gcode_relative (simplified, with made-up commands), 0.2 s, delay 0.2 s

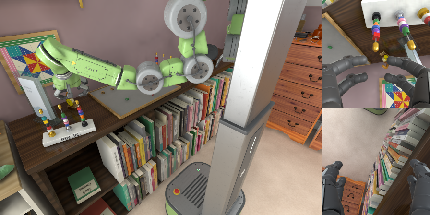R 253 -525 85, 0 -1 -100, 91 41 0, 126, tips 18 -74 147, 18 74 147, -18 74 147, -18 -74 147. L 450 479 188, 52 -20 -83, 36 93 0, 32, tips 18 25 131, 18 -23 131, -18 -24 131, -18 24 131. Base. Camera -303 665 549, 61 -57 -55, -69 -72 -3

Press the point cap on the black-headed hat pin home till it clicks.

T2 G91 G1 X0.0 Y0.0 Z0.0 A0.0 B0.0 C0.0 S28.8
